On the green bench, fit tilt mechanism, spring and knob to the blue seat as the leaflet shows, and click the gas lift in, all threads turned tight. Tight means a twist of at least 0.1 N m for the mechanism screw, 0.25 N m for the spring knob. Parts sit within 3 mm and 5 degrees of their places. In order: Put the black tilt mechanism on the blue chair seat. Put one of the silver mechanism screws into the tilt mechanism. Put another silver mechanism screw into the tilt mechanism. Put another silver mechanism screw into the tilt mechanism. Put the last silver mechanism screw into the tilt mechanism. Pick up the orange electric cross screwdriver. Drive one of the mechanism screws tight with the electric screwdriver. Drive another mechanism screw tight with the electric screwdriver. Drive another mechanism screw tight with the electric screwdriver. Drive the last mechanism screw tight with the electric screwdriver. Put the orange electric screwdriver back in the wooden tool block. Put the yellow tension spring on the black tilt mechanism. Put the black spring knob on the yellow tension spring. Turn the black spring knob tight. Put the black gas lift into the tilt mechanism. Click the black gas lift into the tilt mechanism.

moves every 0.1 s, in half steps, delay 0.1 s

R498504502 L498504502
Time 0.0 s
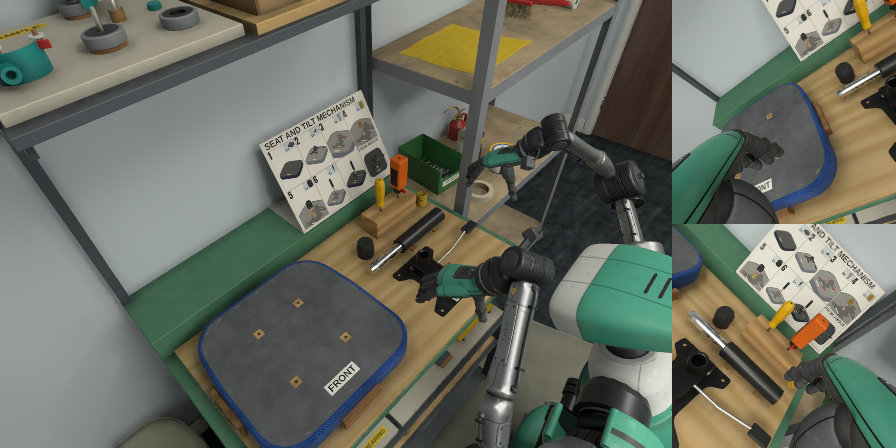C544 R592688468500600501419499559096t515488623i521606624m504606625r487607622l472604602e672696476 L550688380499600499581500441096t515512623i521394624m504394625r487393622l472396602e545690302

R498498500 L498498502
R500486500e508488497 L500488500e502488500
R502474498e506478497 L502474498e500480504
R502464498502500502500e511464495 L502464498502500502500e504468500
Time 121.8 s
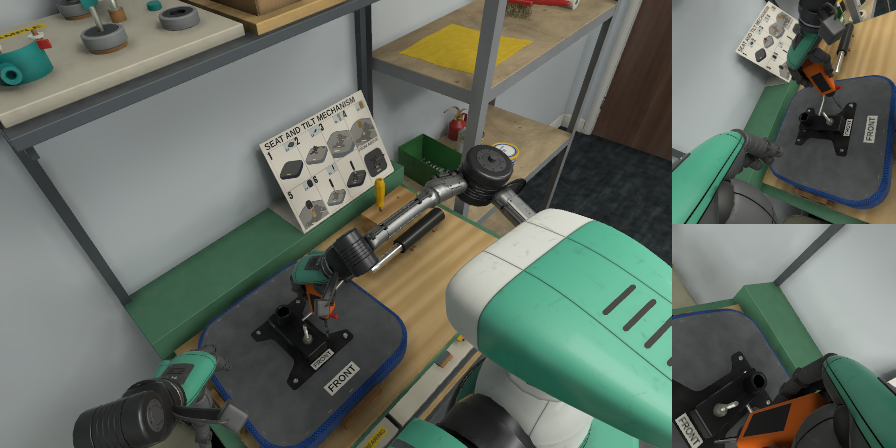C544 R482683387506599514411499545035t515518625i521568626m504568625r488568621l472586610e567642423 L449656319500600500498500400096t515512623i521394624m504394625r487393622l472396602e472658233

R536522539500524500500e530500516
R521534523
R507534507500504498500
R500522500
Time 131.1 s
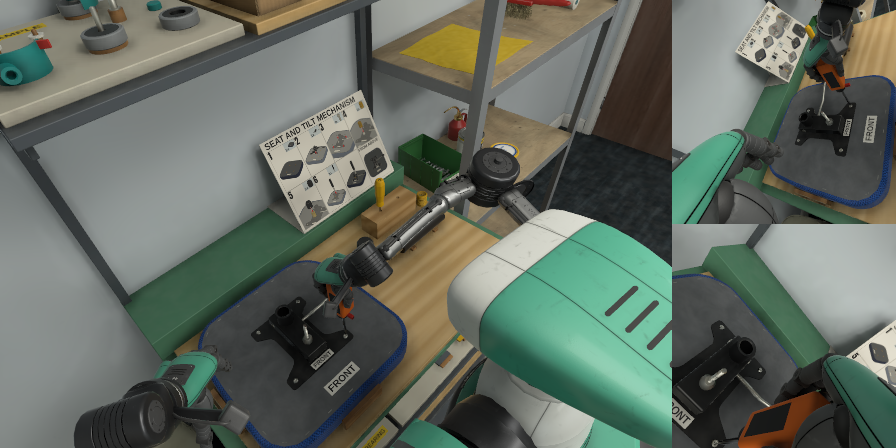C544 R490695393507599513421498561035t516517624i520568625m505568625r488568620l472586610e572647427 L449656319500600500498500400096t515512623i521394624m504394625r487393622l472396602e472658233

R502518502
hold
hold
hold
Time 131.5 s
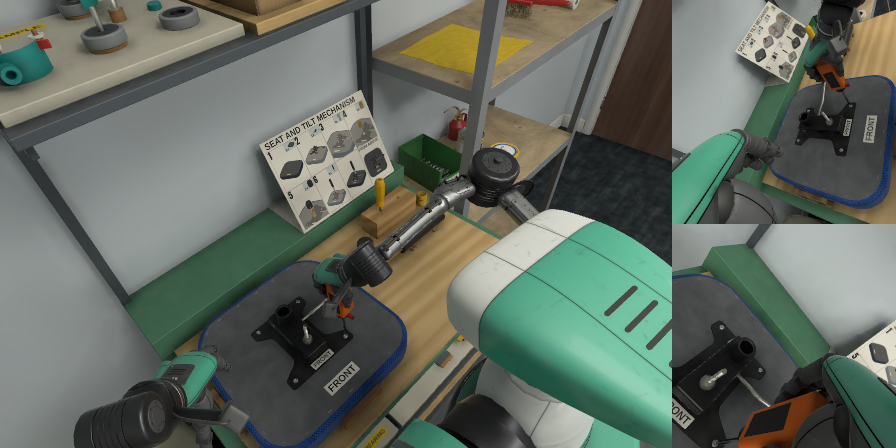C544 R489695393507599513421498561035t516517624i520568625m505568625r488568620l472586610e572647427 L449656319500600500498500400096t515512623i521394624m504394625r487393622l472396602e472658233

hold
hold
R502520502500502498500
hold
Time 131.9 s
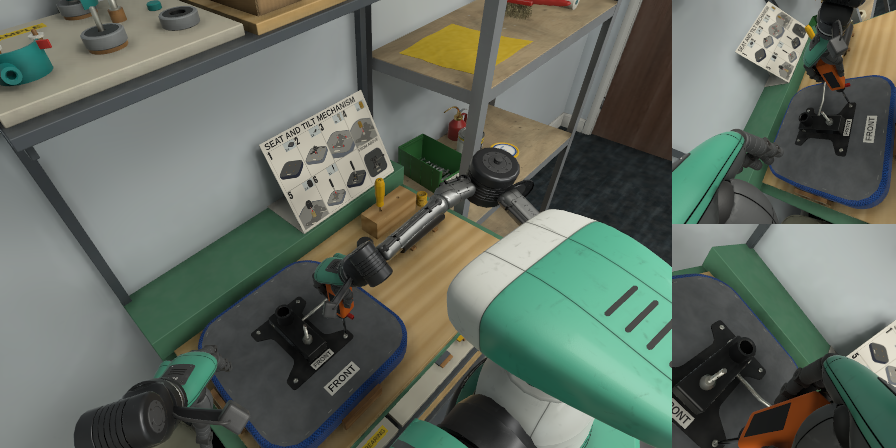C544 R489695393507599512421498561035t516517624i520568625m505568625r488568620l472586610e572647427 L449656319500600500498500400096t515512623i521394624m504394625r487393622l472396602e472658233

R502518502
R502518502498500498500
hold
hold
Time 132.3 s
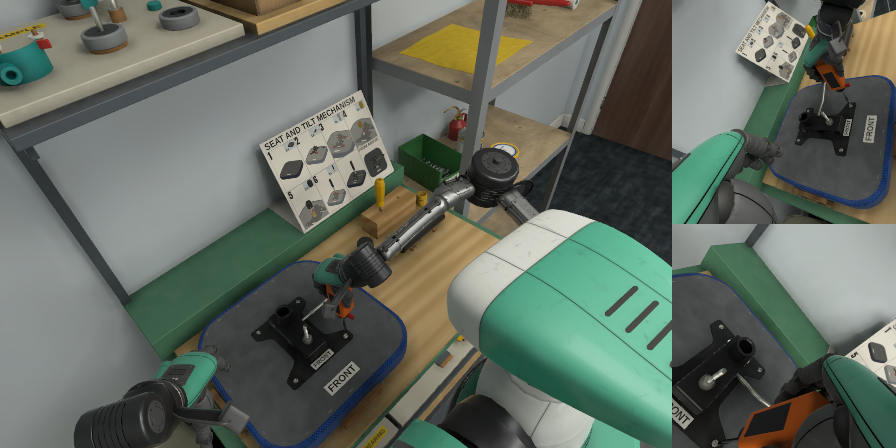C544 R489695393508599513421498561035t516517624i520568625m505568625r488568620l472586610e572647427 L449656319500600500498500400096t515512623i521394624m504394625r487393622l472396602e472658233

hold
hold
hold
hold
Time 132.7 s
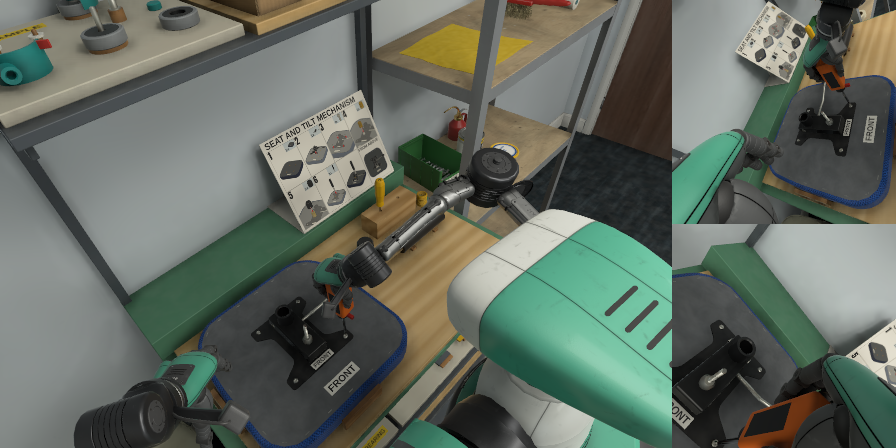C544 R489695393508599513421498561035t516517624i520568625m505568625r488568620l472586610e572647427 L449656319500600500498500400096t515512623i521394624m504394625r487393622l472396602e472658233

hold
R504508502
R502498502
R495492507498502498500
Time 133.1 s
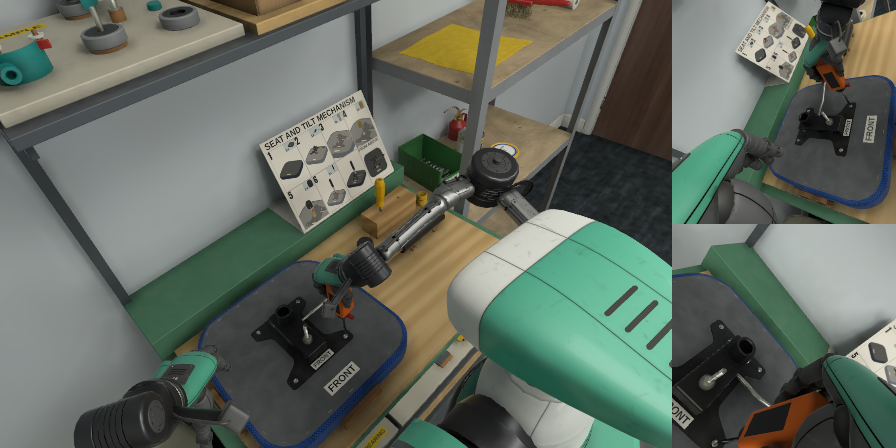C544 R490695393508599513421499561035t516517624i520568625m505568625r488568620l472586610e572647427 L449656319500600500498500400096t515512623i521394624m504394625r487393622l472396602e472658233

R491488511498504500500
R493490507
hold
hold
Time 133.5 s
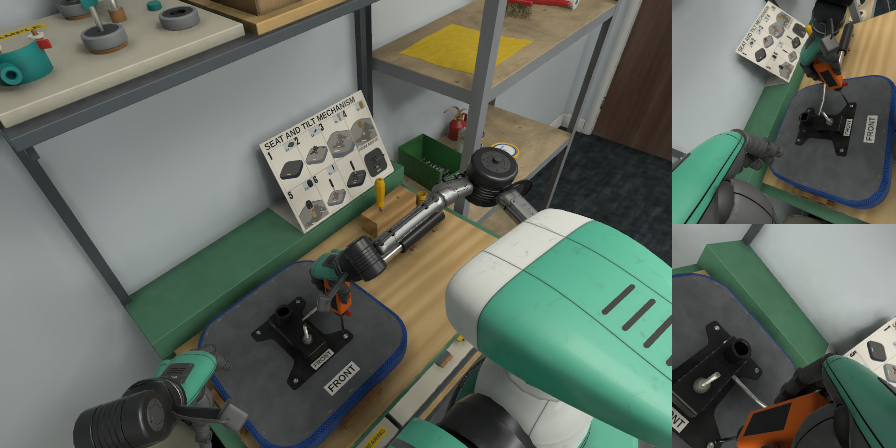C544 R488693395509599511422500563035t516518624i521568625m505568625r488569621l472586610e572647427 L449656320500600500498500400096t515512623i521394624m504394625r487393622l472396602e472658233

hold
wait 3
R498502500
hold
hold
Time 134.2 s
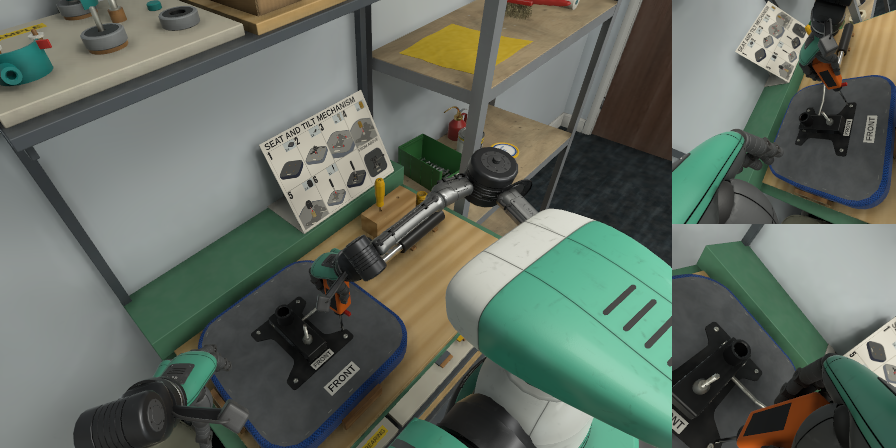C544 R488693395509599511422500563035t516518624i521568625m505568625r488569621l472586610e572647427 L449656320500600500498500400096t515512623i521394624m504394625r487393622l472396602e472658233

hold
R509498495
R513498491502500500500
R511502493
R506506497
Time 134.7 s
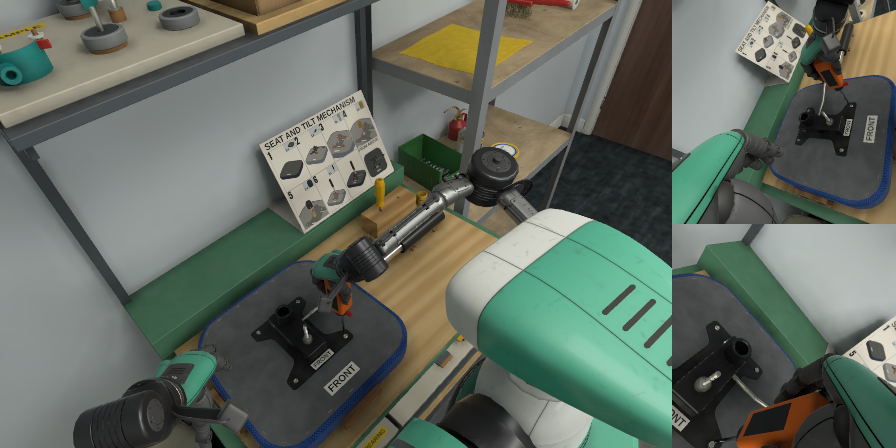C544 R489693394509599512422499563035t516518624i521568625m505568625r488569621l472586610e572646427 L449656320500600500498500400096t515512623i521394624m504394625r487393622l472396602e472658233

R502506498
hold
hold
hold
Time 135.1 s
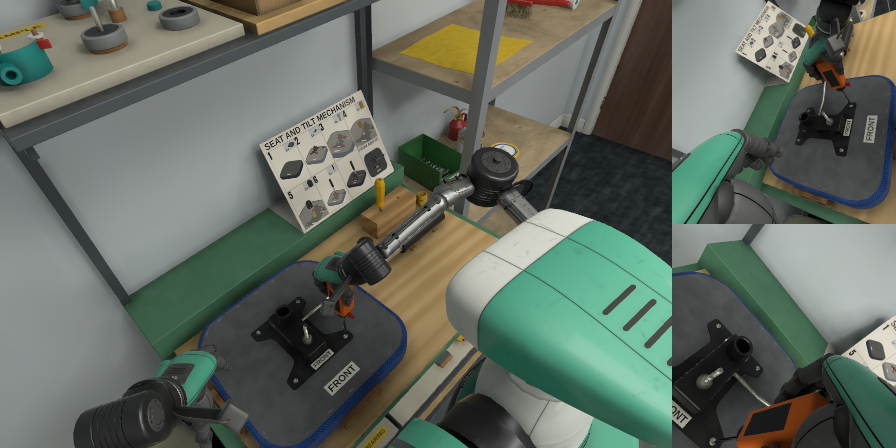C544 R490694394509599512422499563035t516518624i521568625m505568625r488569621l472586610e572647427 L449656320500600500498500400096t515512623i521394624m504394625r487393622l472396602e472658233

R500504500
R500508500
R500514500
R502514500
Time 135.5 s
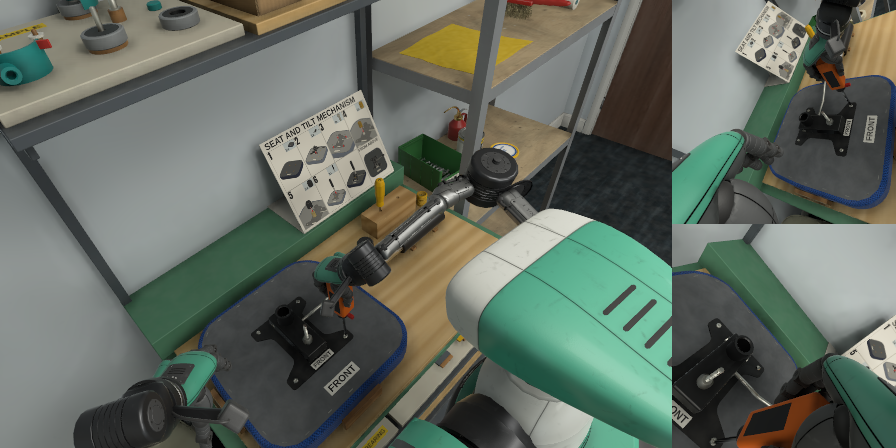C544 R490695394509599512422499563035t516518624i521568625m505568625r488569621l472586610e572647427 L449656320500600500498500400096t515512623i521394624m504394625r487393622l472396602e472658233

R502516498
R502518500
hold
hold
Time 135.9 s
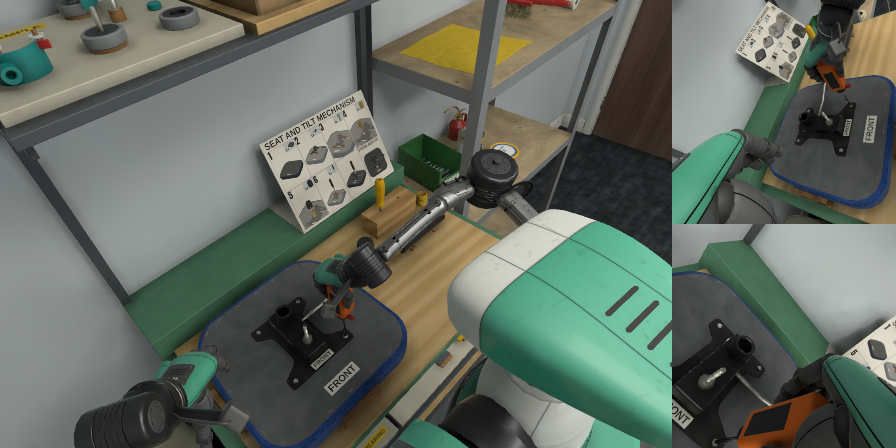C544 R490695393508599513422498562035t516518624i521568625m505568625r488569620l472586610e572648427 L449656319500600500498500400096t515512623i521394624m504394625r487393622l472396602e472658233

R502516502
hold
hold
hold
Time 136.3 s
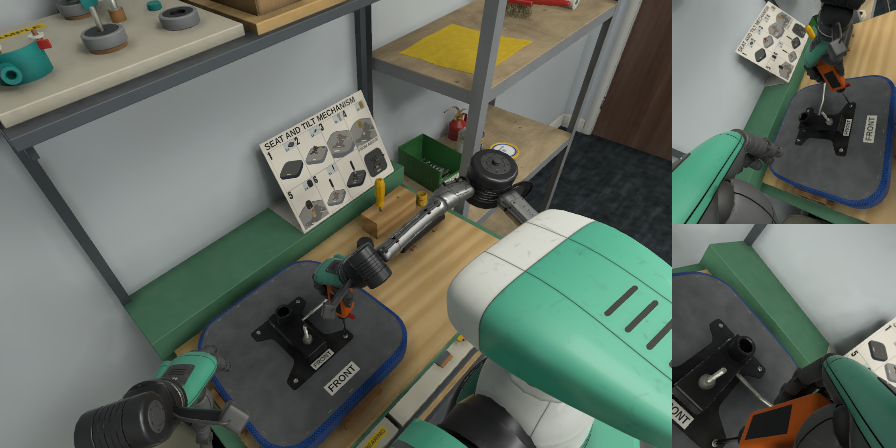C544 R489695393508599513421498562035t511517624i521566625m505569625r489571621l472586610e572648427 L449656319500600500498500400096t515512623i521394624m504394625r487393622l472396602e472658233

R500500502500500500500t510550480i499478492m499485494r500491498
R500500502t514551480i499481493
Rt518552479
hold
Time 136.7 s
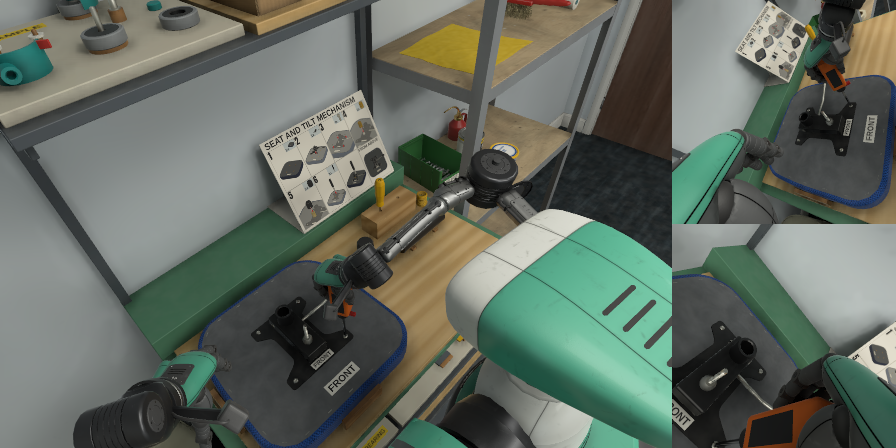C544 R489696393507599513420497560035t504516623i521563624m505568625r488573621l472586610e572648427 L449656320500600500498500400096t515512623i521394624m504394625r487393622l472396602e472658233

Rt520552479
R502500502500502498500
R502500500498492498500t521552478
R504500498498480498500
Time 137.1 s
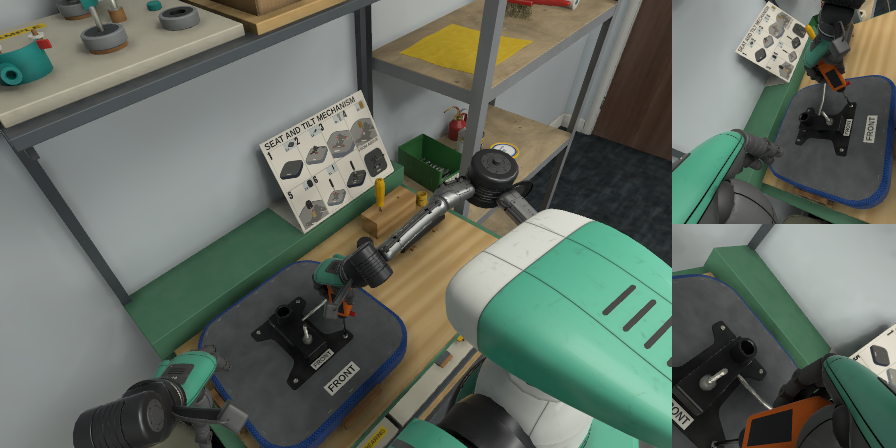C544 R489695393507599513419498559035t506516624i521564625m505569625r488573621l472586610e573648428 L449656319500600500498500400096t515512623i521394624m504394625r487393622l472396602e472658233

R504500498498474498500t520552478m499485495
R504500498500472498500
R504500497500472500500t516551478i499478492r500491497
R504500497500472500500
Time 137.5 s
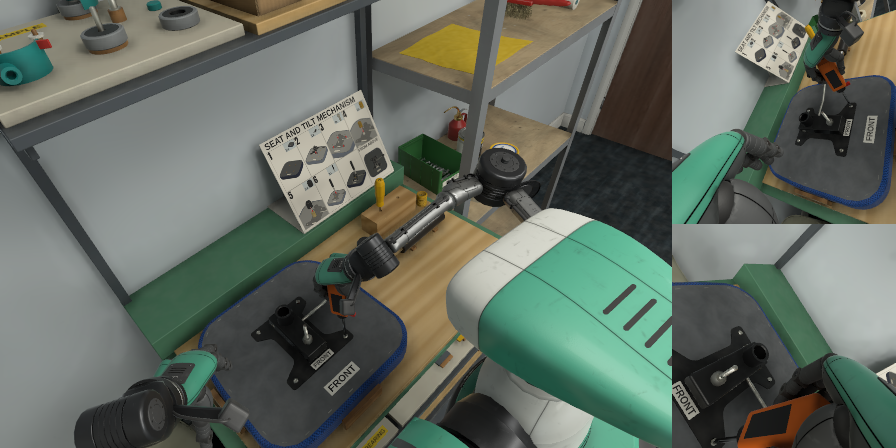C544 R490695394505599514408499540036t515518624i521567625m504569625r488570621l472586610e577650430 L449656320500600500498500400096t515512623i521394624m504394625r487393622l472396602e472658233

R502498496498472498500i499475490r500491498
R502496498500474498500e521496507
R502494498500478500500t505548479i499473490
R502492496500480502500
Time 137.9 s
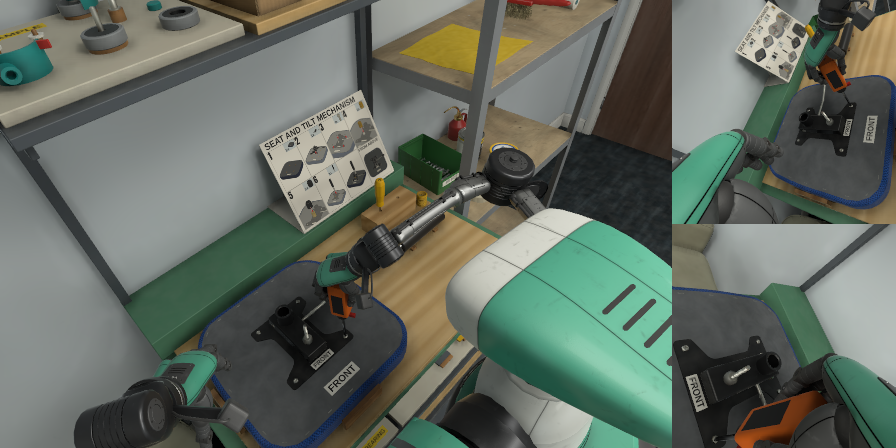C544 R491695393503599515402500519034t524519624i520569626m503568625r488566620l472586610e583651432 L449656320500600500498500400096t515512623i521394624m504394625r487393622l472396602e472658233

R502490496500480502500t500547479i500471489r501494498
R502488498500480502500
R502490498500488500500t496546480r501495499
Rt494546480m501488495
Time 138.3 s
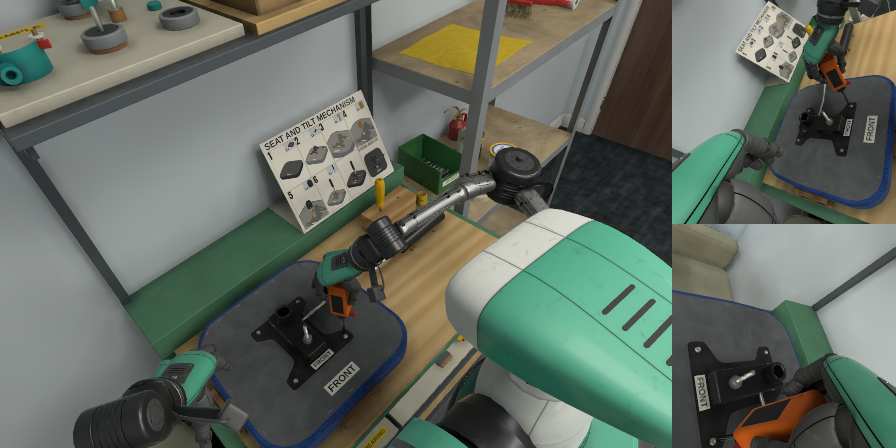C544 R491693393500599515400499505033t527520624i519570626m503566625r488563620l472586610e586652433 L449656320500600500498500400096t515512623i521394624m504394625r487393622l472396602e472658233

hold
Rt493546479i501470488r500495498
R500498500
R502478500t493547480i498471489
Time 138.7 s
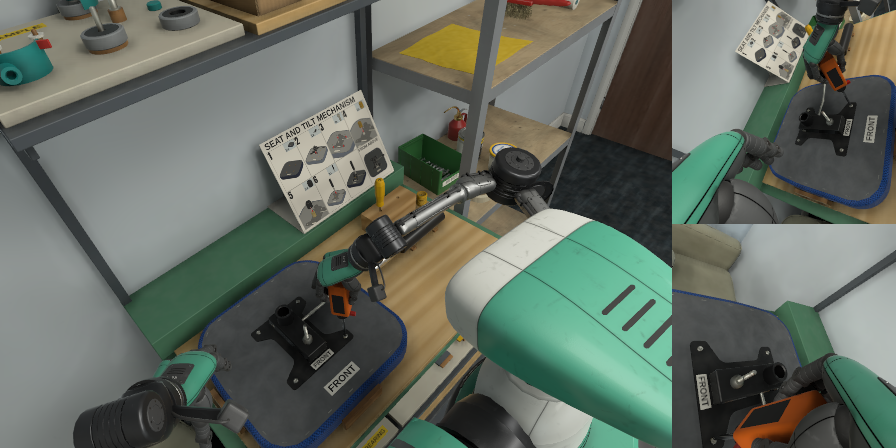C544 R491693393500599515400500504034t524518624i525569626m503567625r488565621l472586610e586652433 L449656320500600500498500400096t515512623i521394624m504394625r487393622l472396602e472658233

R503458506t495549479i493477492
R511444529500504500500
R519446557500508500500i498475490m501486494e536476502
R526464582500514500500e552488506
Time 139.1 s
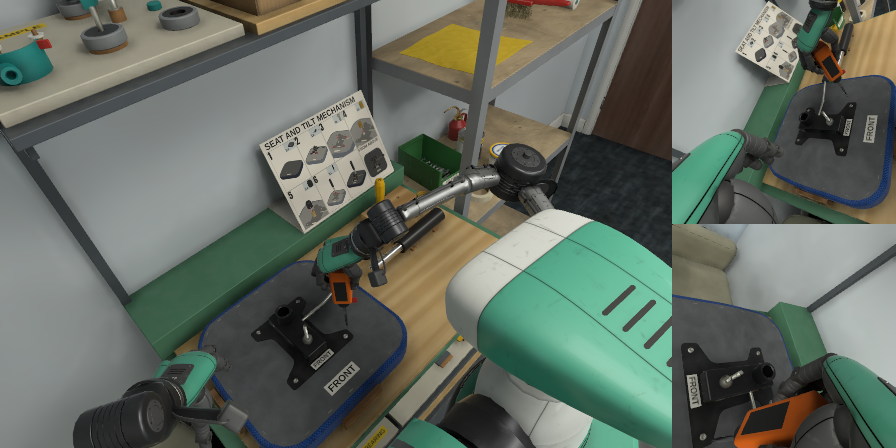C544 R492684397501599515400500506036t518518624i524568625m503568625r487567621l472586610e588650433 L449656319500600500498500400096t515512623i521394624m504394625r487393622l472396602e472658233

R533486597500516500500e556500507
R536500603500518500500e562512507
R536502603500518500500e558512505
R534500603500518500500e548504500
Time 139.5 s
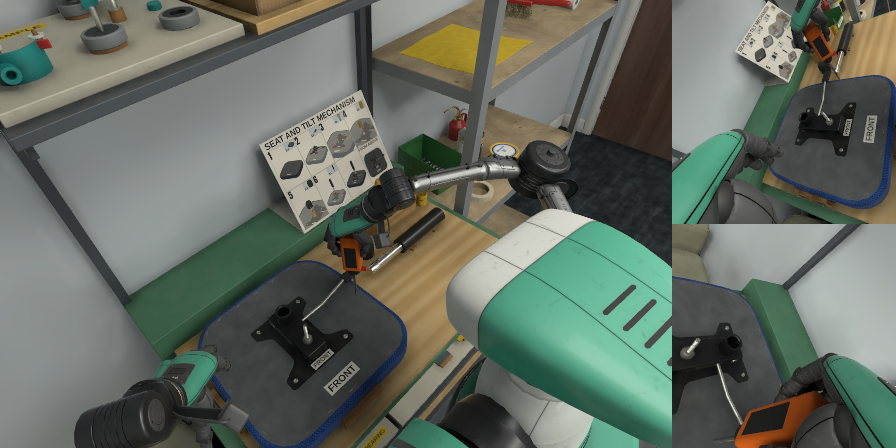C544 R499681417502599514402499518035t518518624i521568625m503568625r487567621l472586610e600650434 L449656320500600500498500400096t515512623i521394624m504394625r487393622l472396602e472658233

R534500603500516498500
R534498603500516500500
R534502601500518500500t498549479r503491497
R534500603502518500500
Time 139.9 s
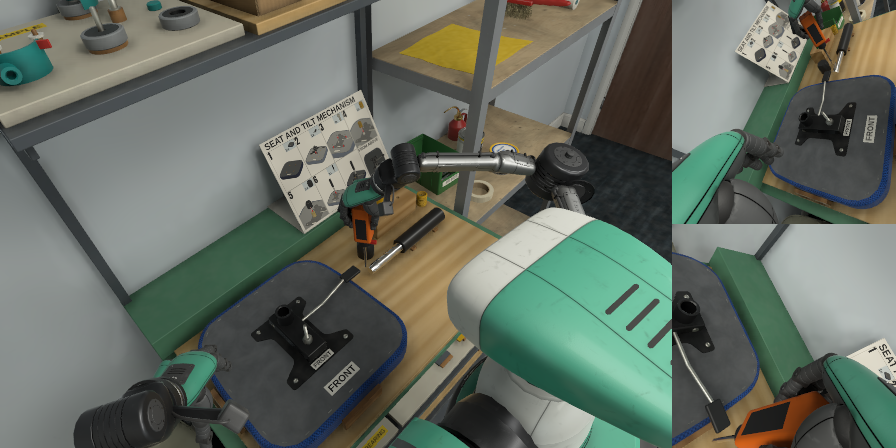C544 R506681439504599513405499530035t518518624i521568625m503568625r487567621l472586610e610652435 L449656319500600500498500400096t515512623i521394624m504394625r487393622l472396602e472657233

R534498603502516498500
R534498603502516500500
R534498601500518500500e508496499
R534500601500518500500e504492498
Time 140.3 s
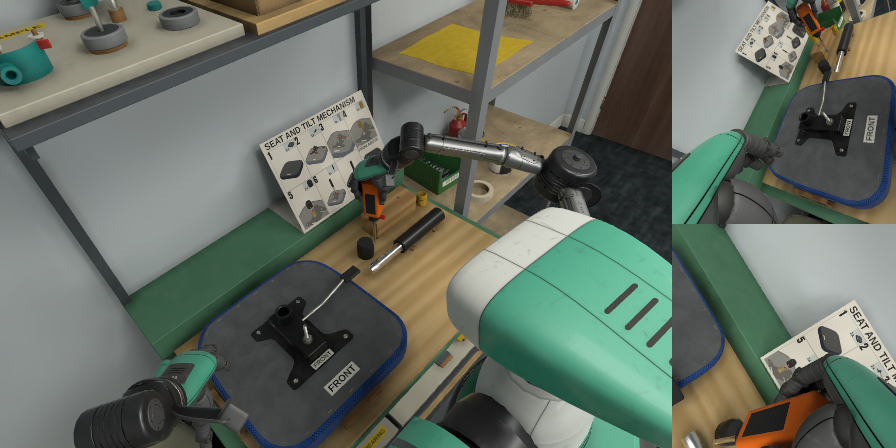C544 R513681462505599513409499542036t516518624i521568625m503569625r487568621l472586610e614654434 L449656320500600500498500400096t515512623i521394624m504394625r487393622l472396602e472657233

R534498603502518500500
R534498603502516500500
R534500601502516500500
R534498601502518500500
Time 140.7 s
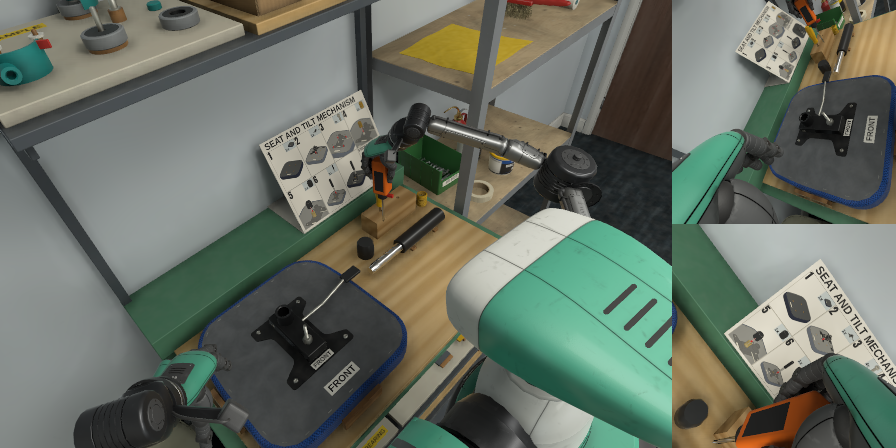C544 R520681484507599512415500553036t516518624i521568625m503569625r487568621l472586610e614654434 L449656320500600500498500400096t515512623i521394624m504394625r487393622l472396602e472657233

R532498601502518500500
R532500603502518498500
R532498603502516498500
R532498601502516500500
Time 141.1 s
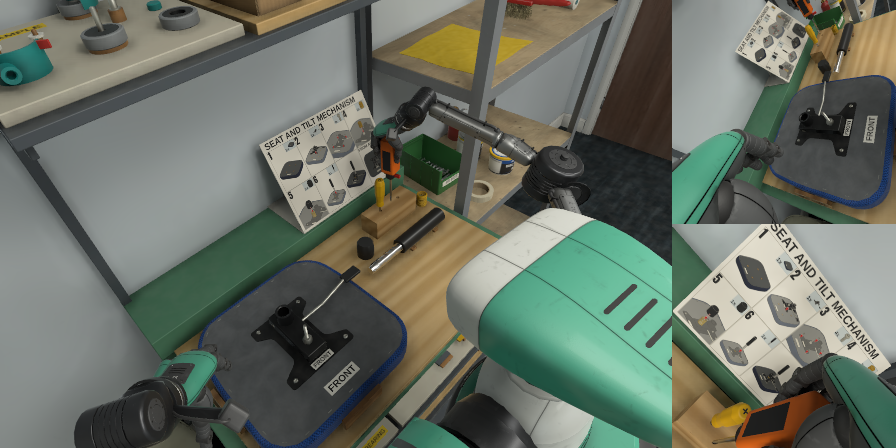C544 R527681506509599511423500564036t516518624i521568625m503569625r487568621l472586610e608654435 L449656320500600500498500400096t515512623i521394624m504394625r487393622l472396602e472657233

R529500596502516500500
R522526571502512500500
R513552542502508500500
R506558519
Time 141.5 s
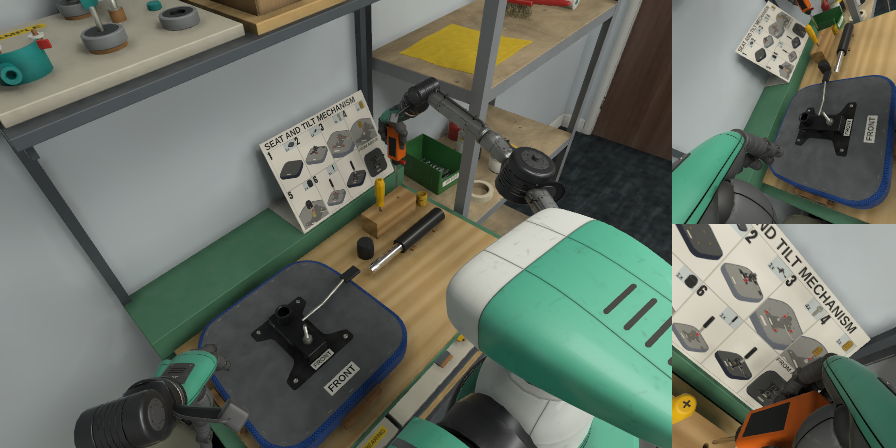C544 R533684523510599510429500571036t515518624i521568625m503569625r487568621l472586610e594653434 L449656320500600500498500400096t515512623i521394624m504394625r487393622l472396602e472657233

R501544506
R500524500
hold
hold
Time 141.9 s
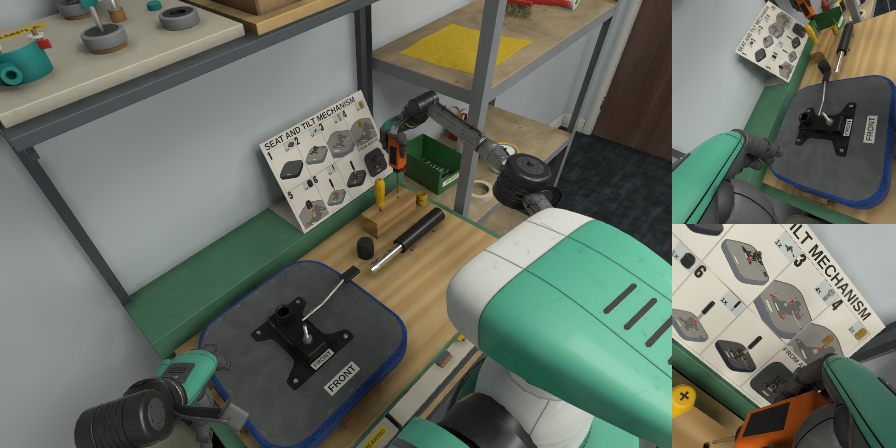C544 R534693525510599510430500572036t515518624i521568625m503569625r487568621l472586610e593657435 L449656320500600500498500400096t515512623i521394624m504394625r487393622l472396602e472657233

hold
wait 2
R500498498
Rt499548480i499475491m501484494
R500498496
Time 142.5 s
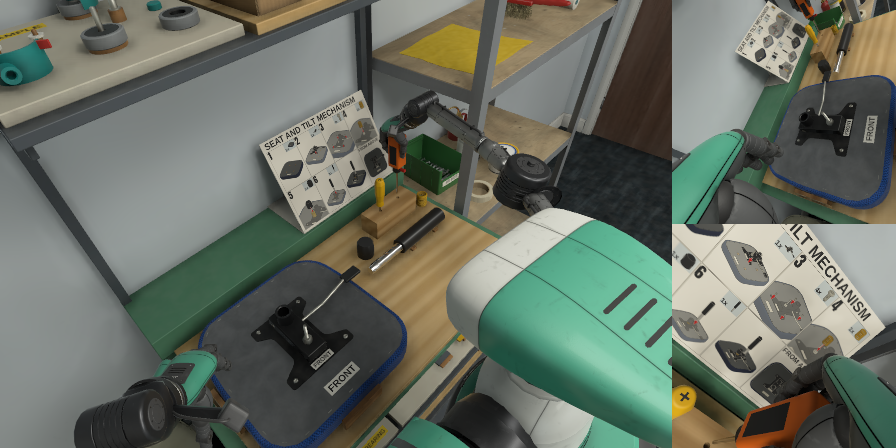C544 R533692525510599510430499572036t515518624i521568625m503569625r487568621l472586610e593657435 L449656320500600500498500400096t515512623i521394624m504394625r487393622l472396602e472657233

hold
hold
hold
R503506494502510500500e522492501
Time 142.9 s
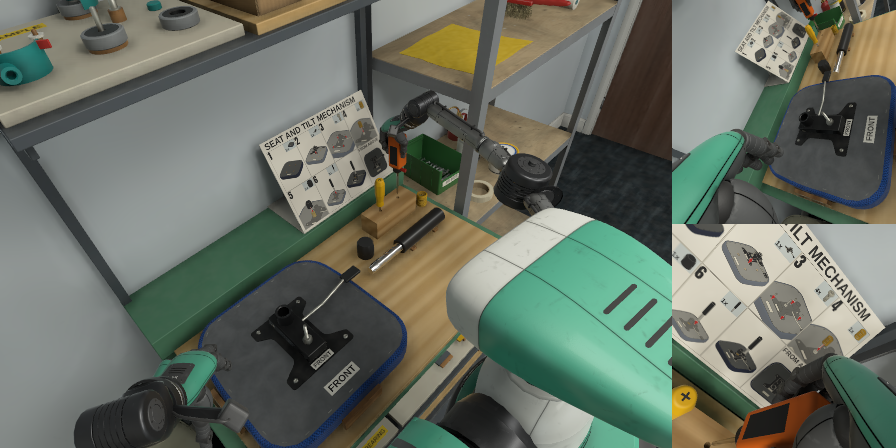C544 R533692525510599510430499572036t514517624i523566625m503569625r488569621l472586610e593657435 L449656320500600500498500400096t515512623i521394624m504394625r487393622l472396602e472657233

R505514491506520501500t502549480i497477491
R507518491504516500500
R503512494502508500500
R500512496
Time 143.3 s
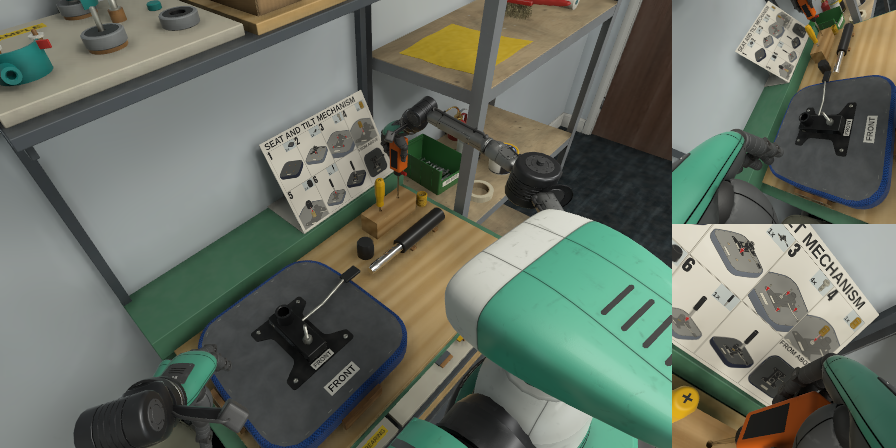C544 R534695524510599512438497578036t514517624i523567625m503569625r488569621l472586610e599657435 L449656320500600500498500400096t515512623i521394624m504394625r487393622l472396602e472658233

R500510498
hold
Rt503549480i497476491
hold
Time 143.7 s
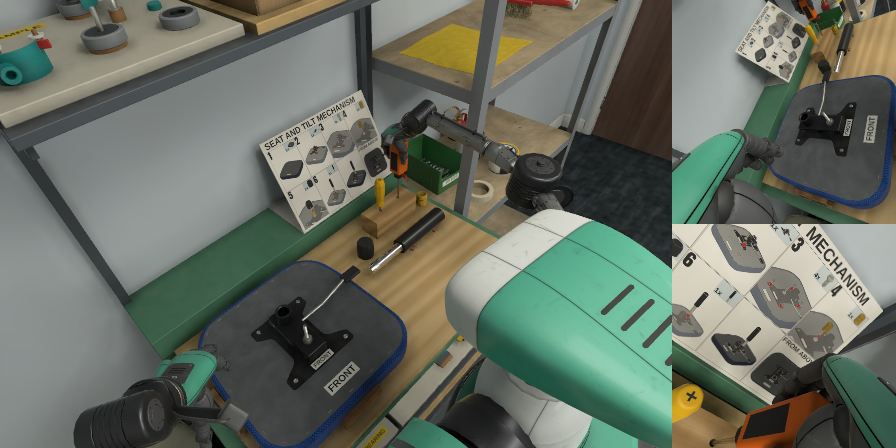C544 R534697524511599512438497579036t514517624i523567625m503569625r488569621l472586610e600658435 L449656320500600500498500400096t515512623i521394624m504394625r487393622l472396602e472658233

hold
R500516498
R500532498
R500544500
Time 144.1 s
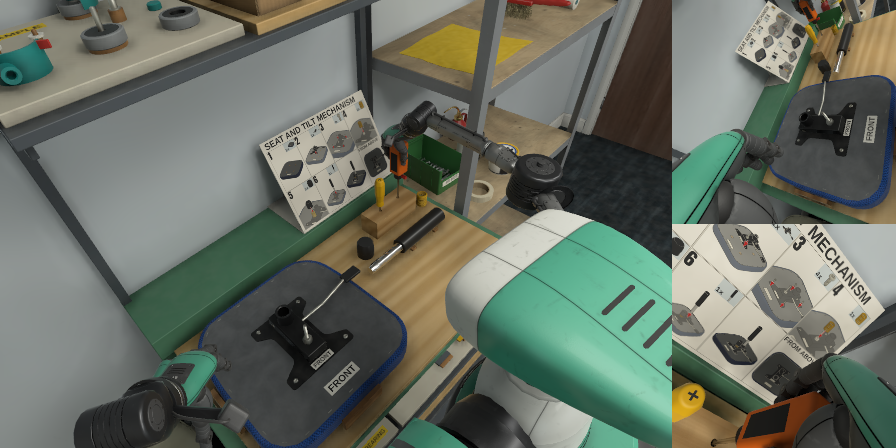C544 R534698523510599512438497578036t514517624i521567625m503569625r488569621l472586610e600659436 L449656320500600500498500400096t515512623i521394624m504394625r487393622l472396602e472658233

R504560500
R506576503t507550479i499475490m501486495r500495499
R503566508
R502532502
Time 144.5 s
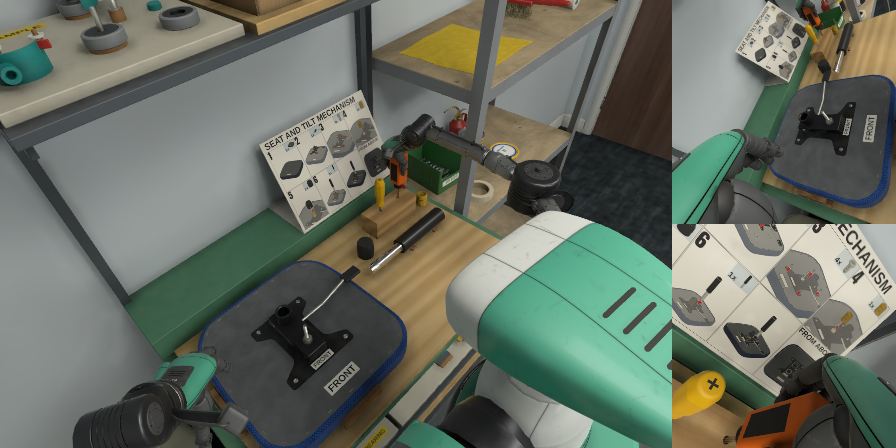C544 R534708523511599512438498578036t515517624i520567625m503569625r487569621l472586610e600663436 L449657320500600500498500400096t515512623i521394624m504394625r487393622l472396602e472658233

R500514496
R502512498
Rt503549479i501473489r502494499
hold
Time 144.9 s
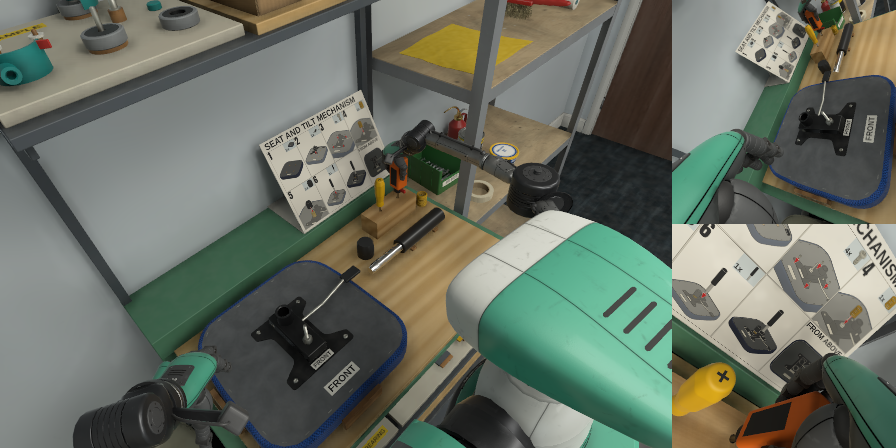C544 R534711523510599512438497579036t516518624i519568625m503569625r486569621l472586610e600664436 L449656319500600500498500400096t515512623i521394624m504394625r487393622l472396602e472658233

hold
R500500500
hold
hold
hold
